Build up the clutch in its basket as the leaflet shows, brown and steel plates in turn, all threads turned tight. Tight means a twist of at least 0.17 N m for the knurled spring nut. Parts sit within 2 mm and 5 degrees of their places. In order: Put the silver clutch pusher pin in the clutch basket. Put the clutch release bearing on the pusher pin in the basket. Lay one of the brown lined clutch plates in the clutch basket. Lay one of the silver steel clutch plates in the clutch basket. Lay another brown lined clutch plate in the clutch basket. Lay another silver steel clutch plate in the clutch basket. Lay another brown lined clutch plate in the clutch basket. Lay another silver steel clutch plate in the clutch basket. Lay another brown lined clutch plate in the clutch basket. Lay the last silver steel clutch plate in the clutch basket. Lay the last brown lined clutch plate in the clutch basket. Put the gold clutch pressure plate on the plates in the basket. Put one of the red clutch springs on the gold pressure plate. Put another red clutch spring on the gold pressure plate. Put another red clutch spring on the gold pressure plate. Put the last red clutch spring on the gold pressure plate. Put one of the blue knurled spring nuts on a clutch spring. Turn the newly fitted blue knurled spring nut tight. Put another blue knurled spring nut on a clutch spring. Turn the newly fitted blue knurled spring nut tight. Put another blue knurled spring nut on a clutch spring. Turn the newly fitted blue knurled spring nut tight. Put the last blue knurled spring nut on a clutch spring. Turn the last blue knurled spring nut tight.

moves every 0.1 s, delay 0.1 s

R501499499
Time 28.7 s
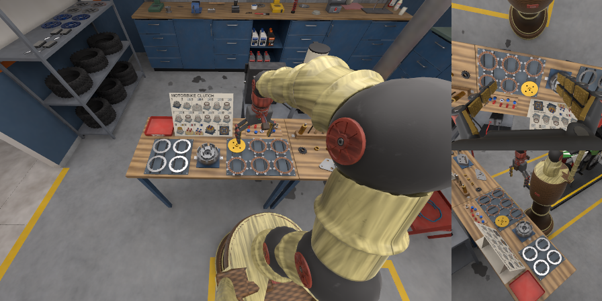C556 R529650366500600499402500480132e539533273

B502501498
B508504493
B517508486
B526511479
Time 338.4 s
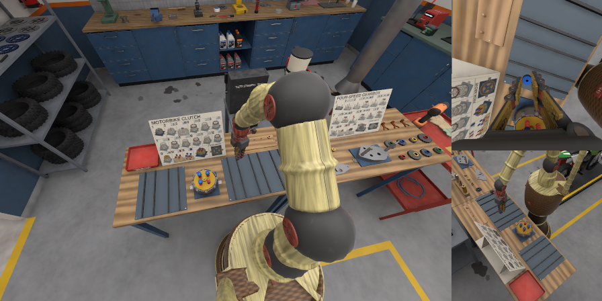C556 R514699372501600500560500420021e530551307

R459488464499455501500
R458490464499456501500
R459492463499458501500
R459494462499461501500
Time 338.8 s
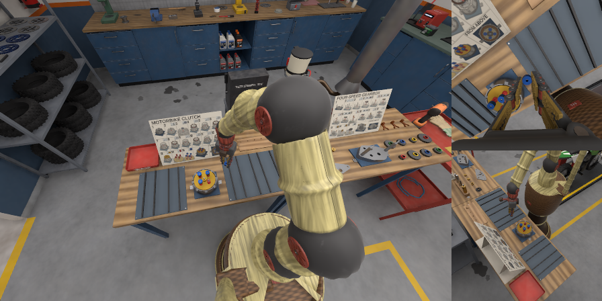C556 R496696358501600500596499472021e524546296

R459495463499464501500
R461499465499469501500
R466503470499476501500
R476508477499484501500
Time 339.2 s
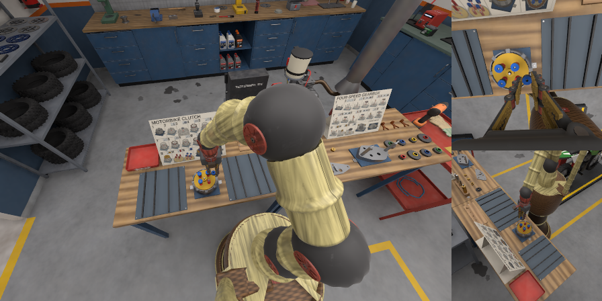C556 R480695343501600500598499519021e519544289

R488512488
R496511496
hold
hold
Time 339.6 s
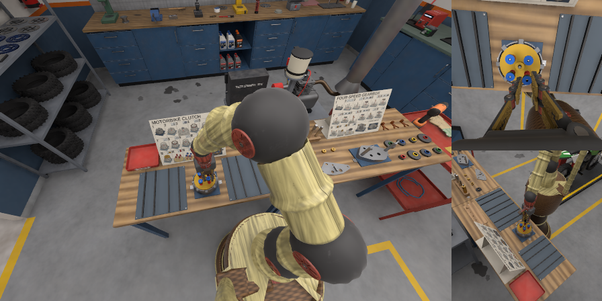C556 R475699339501600500596500529021e515546289

hold
hold
hold
hold
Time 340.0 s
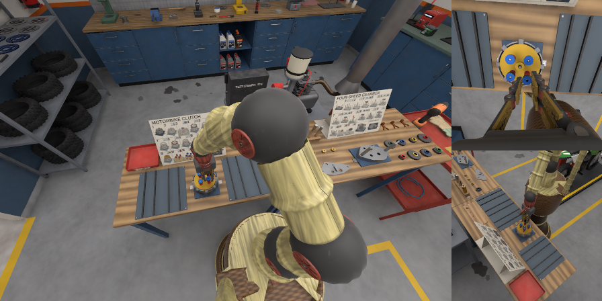C556 R475699339500600500596500529021e514546289

R502499500
R503499500
hold
hold
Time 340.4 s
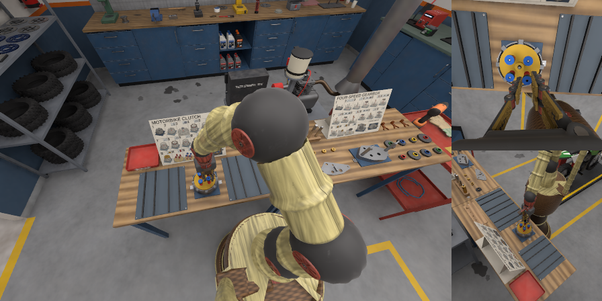C556 R475700339500600500596500529021e514546289

hold
R501500499500489500500
R501501499500481500500
R501503499500485500500
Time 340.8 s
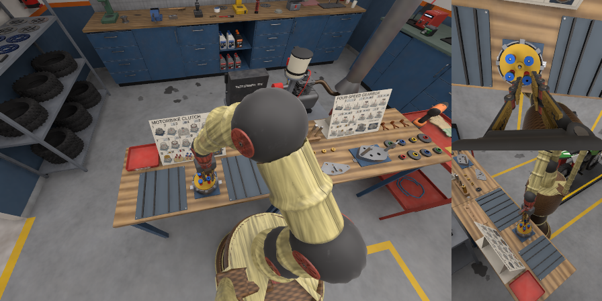C556 R475700339500600500593500538021e514547290

R501503499
hold
hold
R501498499
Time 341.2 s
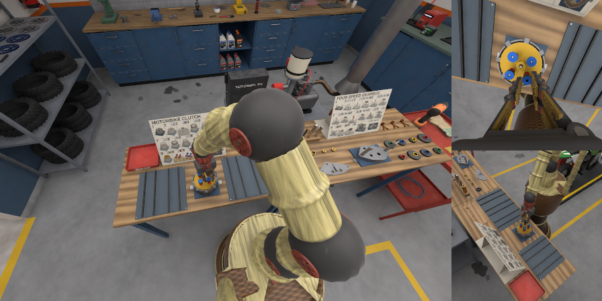C556 R475701339500600500589500546021e514547290

R501496499
hold
hold
R502499499
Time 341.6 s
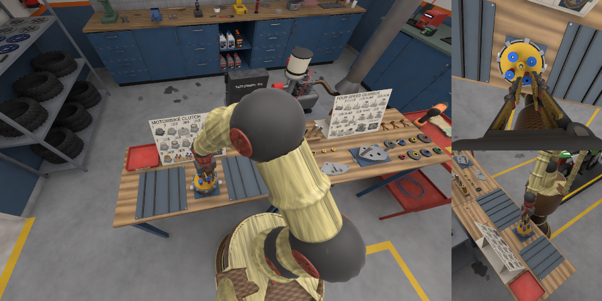C556 R475701339500600500589500546021e514547290

hold
R502500499
R501500499
hold
hold
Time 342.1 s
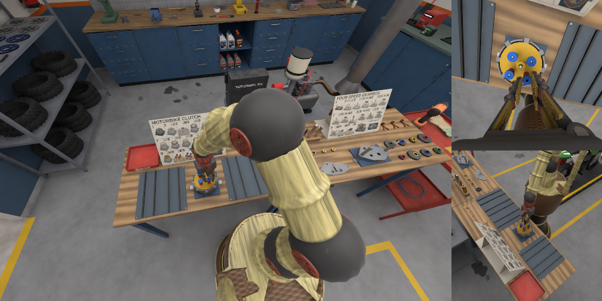C556 R475701339500600500589500546021e514547290

hold
hold
hold
R502498498
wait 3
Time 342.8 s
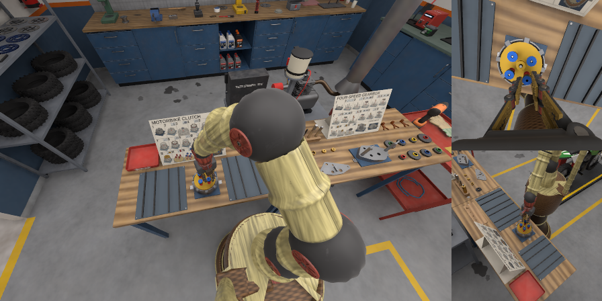C556 R475701339500600500589500546021e514547290

R501501499
R501504499500503500500
R501504499500521500500
R502501499500542501500
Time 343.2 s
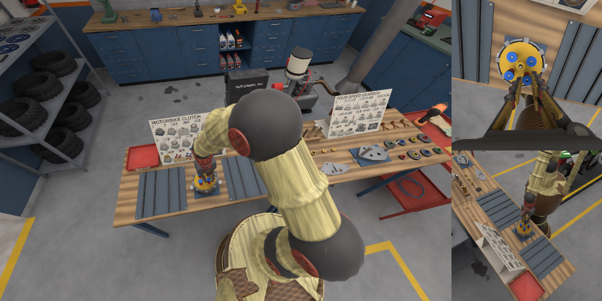C556 R475703339500600500591500542021e513548291

R502500499500553501500
R502500499500555500500
R502500499499556500500
R502500499499556500500
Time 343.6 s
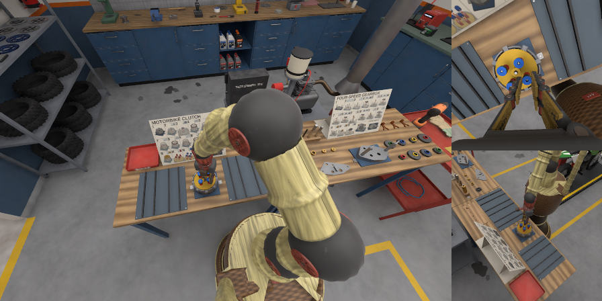C556 R475703339500600500596500471021e513548291

R502500499500556500500
R502500498500556500500
R502500498500556500500
R502500498499555500500
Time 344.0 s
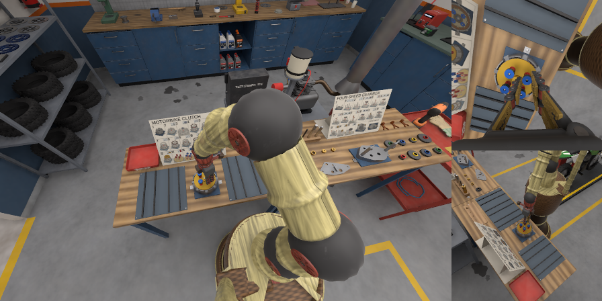C556 R475703339500600500546500411021e513548291

R502500498499555501500
R502500498500556501500
R502500498500556500500
R502500498499556500500
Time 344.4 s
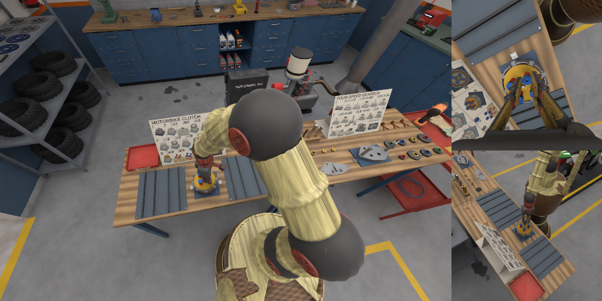C556 R475703339500600500470500405021e513548291

R502500498499556500500
R502500498499556501500
R502500497500556501500
R502500497500556501500
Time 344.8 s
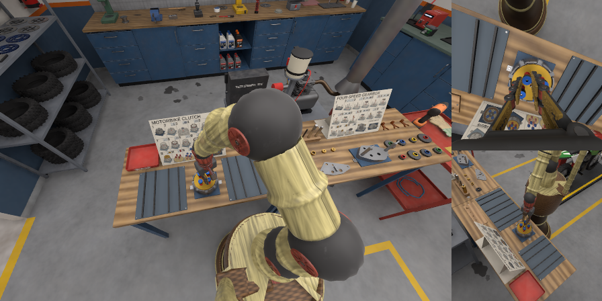C556 R475703339500600500411500454021e513548291

R502500497499556500500
R501500498499555501500
R501500498499555501500
R501500498500556501500
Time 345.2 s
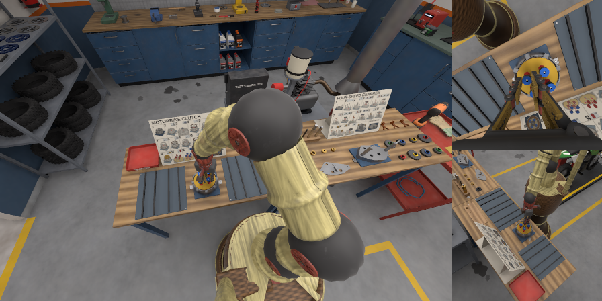C556 R475703339500600500405500530021e513548291

R501500498500556501500
R501500498500556501500
R501500498499556501500
R501500498499556501500
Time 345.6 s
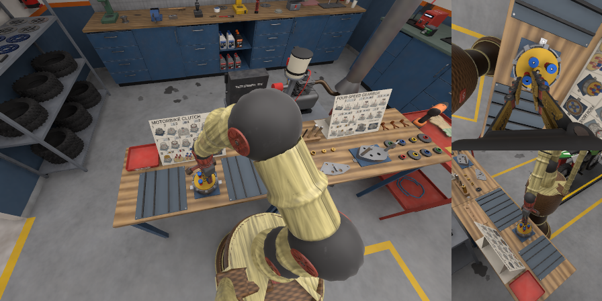C556 R475703339500600500454500589021e513548291

R501500498500556500500
R501500498500556500500
R501500498500556500500
R501500499500552501500
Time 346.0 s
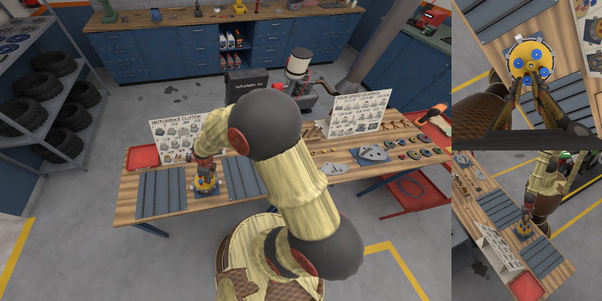C556 R475703339500600500531500595021e513548291

R501500499500534501500
hold
hold
hold
